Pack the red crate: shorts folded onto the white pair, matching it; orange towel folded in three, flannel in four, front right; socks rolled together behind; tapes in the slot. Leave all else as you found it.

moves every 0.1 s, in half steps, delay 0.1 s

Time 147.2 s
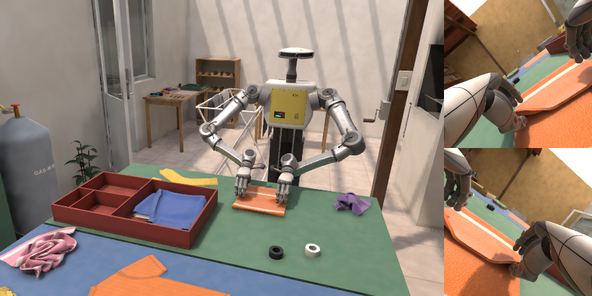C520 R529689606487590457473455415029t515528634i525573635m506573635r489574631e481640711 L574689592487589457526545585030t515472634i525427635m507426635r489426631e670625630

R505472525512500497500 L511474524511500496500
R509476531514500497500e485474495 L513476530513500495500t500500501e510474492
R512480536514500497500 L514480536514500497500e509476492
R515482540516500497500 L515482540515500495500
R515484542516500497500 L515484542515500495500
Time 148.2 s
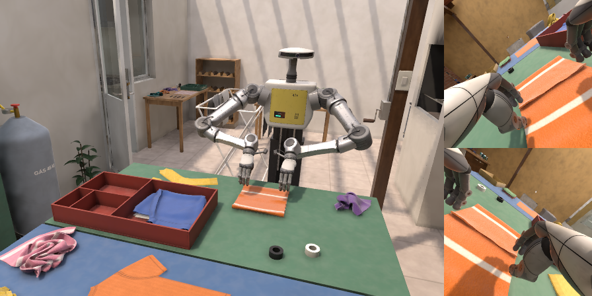C520 R535682626494598480471479407029t515528634i525573635m506573635r489574631e474632713 L581682612494598480529521593030t515473635i525427635m507426635r489426631e676618628

R513502540514500497500 L515504542511500496500e504500501
R515506542512500497500 L513506542511500496500e502504502
R515508542511500496500 L513508542511500496500e502506502
R513512540511500496500 L513510540510500498500e503508503
R510512537510500498500 L512512536510500498500
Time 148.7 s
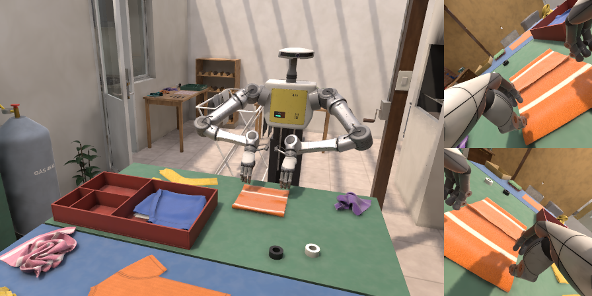C520 R539684637497600491471490405029t515528634i525573635m506573635r489574631e473633715 L584684623497599490530510595030t515473635i525427635m507426635r489426631e678619629

R511512530508500498500 L511512530507500496500
R509510523506500499500 L507510523505500497500
R506506517 L506508517504500499500
hold
R503500503
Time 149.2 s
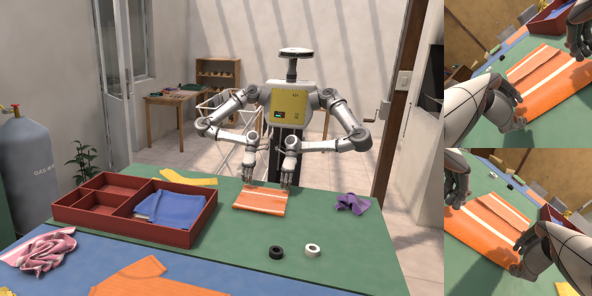C520 R540687643498600495471495405029t515528634i525573635m506573635r489574631e473634717 L586687629498600495530505595030t515473635i525427635m507426635r489426631e678621630

L500498502
hold
R500498502
R500502502 L500502502
R500506502 L502506502
R502510502 L502510502
R502514502 L502514502
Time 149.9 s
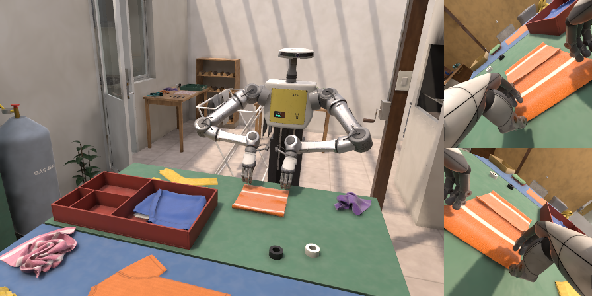C520 R540688643498600495471495405029t515528634i525573635m506573635r489574631e474635718 L586688629498600495530505595030t515473635i525427635m507426635r489426631e678622630

R500514502502500500500 L500516502
R500514502 L500514502
R502512502 L502510502e498502500
R502508502 L502508502e496498499
hold
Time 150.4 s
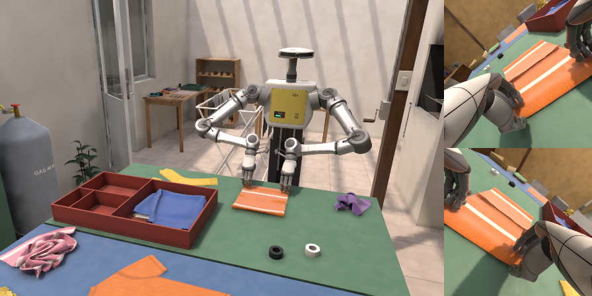C520 R541692643498600496471496405029t515528634i525573635m506573635r489574631e474637718 L586692629498600495530505595030t515473635i525427635m507426635r489426631e678624630

hold
hold
R500500502 L500500502
R500502502 L500502502
R500504502 L502504502
R502504502 L502502502500498500500
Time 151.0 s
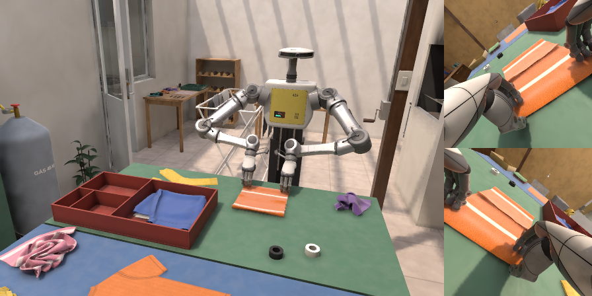C520 R540693643499600496471496404029t515528634i525573635m506573635r489574631e475637719 L586693629498600495530505595030t515473635i525427635m507426635r489426631e678624631

R502504502 L502502502
L500504502
R502502502498500500500 L500504502
R502504502 L500504502
R500506502m500501500 L500504502
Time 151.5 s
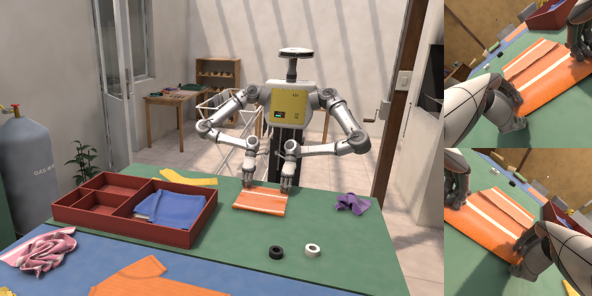C520 R541694643498600495471495405029t515528634i525573635m506573635r489574631e475638719 L586694629498600495529505596030t515473635i525427635m506426635r489426631e677625631

R500506502 L500504502
R500506502 L500506502
R500506502 L500508502
R500498500500500500500i500501501 L500498500
R500498502 L500498502i500499501
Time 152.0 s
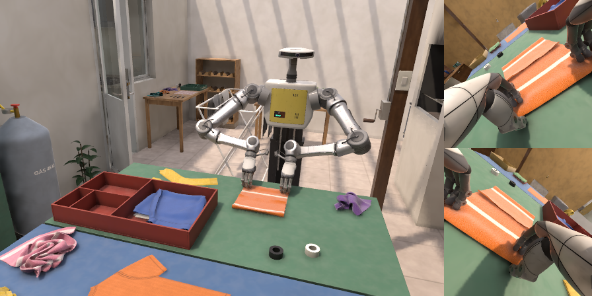C520 R541694643498600494471494405030t515528634i525573635m506573635r489574631e475638719 L586694629498600495529506596030t515473635i525427635m506427635r489426631e677625631

Rm500501501 Lm500499502
Lm500499501
Li500498500m500499501
hold
Rm501501501
R500502500 L502502502
hold
Ri499501500
hold
Rm500502501 L500504502
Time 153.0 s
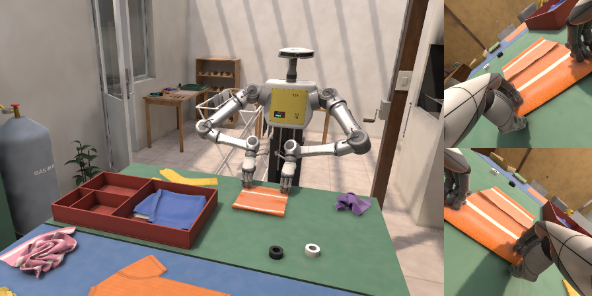C520 R541694643498600494471494405030t515528634i524574636m507573635r489574631e475638719 L586694629498600495529505596030t515473635i525426635m506426635r489426631e677625631

hold
R500504502i500501499m499502501
Ri501501499
R500502502502500500500 Li501500500
hold
Ri500500501
Rt500501500i500502501m500500501r500499500 L502502502t500498500i500501500m500501500r500501500
Rt500503500i500498500m500498500r500498500 Lt500497499r500504500
Ri500499500m500499500r500496500 Lt501493498i499503499m500502499r500506500
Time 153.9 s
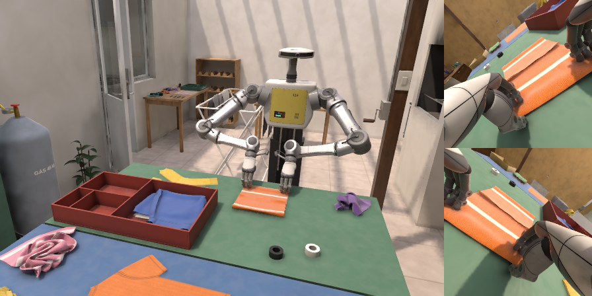C520 R541694643498600495471494405029t515529634i525574635m506573635r489573631e475638719 L586694629498600495529506596028t515471634i525427635m506427635r489427631e677626631

Rt501508498i500496499m500498499r500495500 Lt500499500i500502500m500502500r500501500
Rt500501500i500499500m500499500r500499500 L500504502t500498500i500502500m500501500r500502500
Rt500501500r500499500 Lt500494499i499504500m500501500r500502500
R500502502t500504499i500498500m500499500r500499500 Lt501488497i499506499m500503500r500503500
R500504502t501511497i499494499m500497500r500498500 Lt500492498i499505499
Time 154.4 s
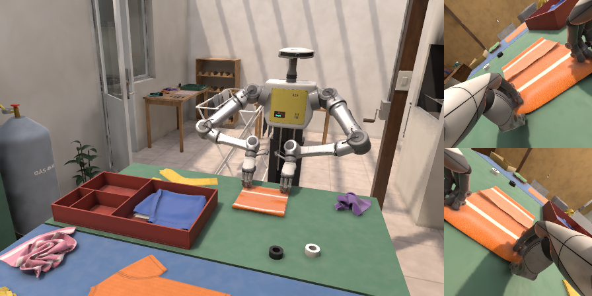C520 R541694643498600495471495405022t516533634i525572635m506572635r489569631e475638719 L586694629498600495529506596017t516463633i524431635m506429634r489432631e677626631

Rt501511497r500498500 Lt500495499r500502500
Rt501515495i499491497m500495499 L503502503t500493498i500505498m500503499r500502500
R500502502t501516494i499490497m500494498r500498500 Lt500491497i500506498m500504499
Rt501518492i499488496m500493498 Lt501484494i499510497m500506498r500502500
R500502502t501516493i499488497r500498500 Lt501481493i499511497m500506498
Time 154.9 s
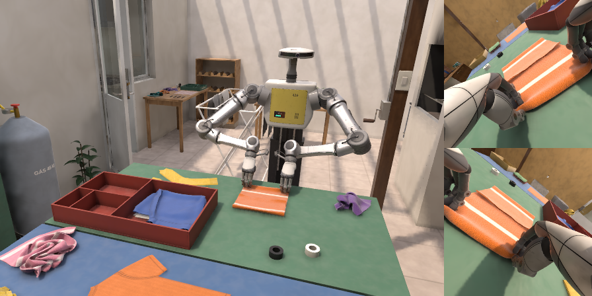C520 R541694643498600495471495405002t518547630i524565633m506565633r489566631e475638719 L586694629498600495529505596004t518455630i524436633m506434634r489435631e677626631

Rt501517492i499487496m500495499 Lt501481491i499512496m500506498
R500504502t501519492i499486496m500494499r500498500 Lt501481491i499513496m500506499r500501500
Rt501518491r500498500 Lt501481492r500502500
Rt501519491i498486495m500493498r500497500 Lt501481491i498513495m499507498r500503500
R500504502t502521490i498485494r500497500 L502504502t502479490i498515495m499507498r500503500
Rt502521490i498484494m500493498 Lt502479490m499508498
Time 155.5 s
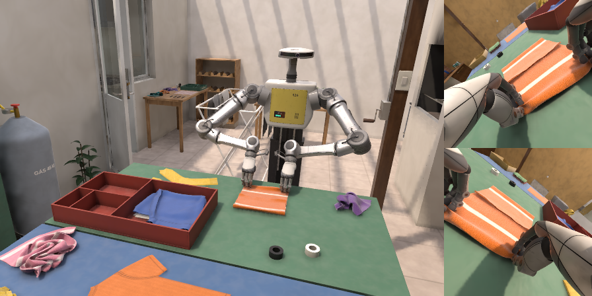C520 R541694643498600495471494405000t518547630i525564634m507564633r489563631e475639719 L586694629498600495529505596000t518453631i525437634m506436634r489438631e677626631

R500502502t502521490 L502502502t502478489m500508497r500502500
Rt502521490m499492498r500499500 Lt502477489i497516494m500508497
Rt502522490i497483494m499492497 Lt502476489r500502500
R500504502t502522490r500499500 Lt502476489
Rt502522489m500492497r500499500 L502504502t502476488i498517493m500509496
Rt502523489i498482493r500498500 Lt502476488r500501500
Rt502523489m500491497 Lt502476488
R500500500t502523489 L500500500t502476488m499509497
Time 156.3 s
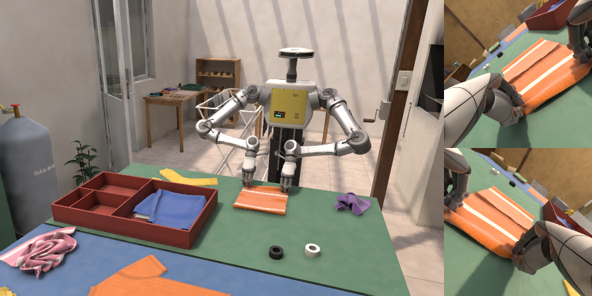C520 R541694643498600495471495405000t518548631i525565635m506563634r489560631e475638719 L586694629498600495529505596000t518453632i526438635m507437634r489441632e678626631

R500496500t502523488 L500494500t502476488
R500488498t502524488i497481492 L500486498t502476488
R497478497502500500500t502524488m499491496r500499500 L501478496502500498500t502475488i496517493m500510496r500501500
R497470495t502524488 L501472494t502475488
R498468492502500500500t502524488 L498468492t502475488
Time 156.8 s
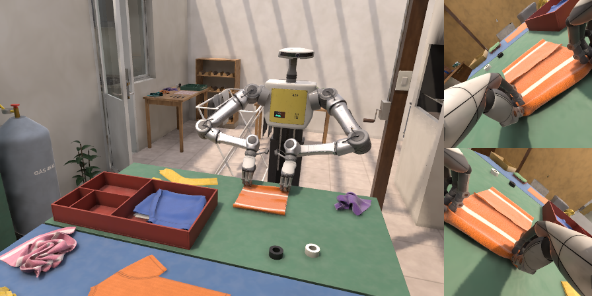C520 R540691642499600496471496404000t518548631i525565635m506561635r489558631e474636718 L586691628499600496529504596000t518453632i525438635m506438635r489442632e677623630

R497468488502500500500t502524488 L497468488502500500500t503475488i497518493r500501500e499470488
R497468486504500499500t502524488 L497468486504500499500t503475487
R495468485504500499500t502524488 L497468484504500499500t503475487i497519492
R494470481504500499500t502524487 L494470483504500499500t503474487m499511496r500501500
R493470479504500499500t502524487e497470476 L493470479505500497500t503474487
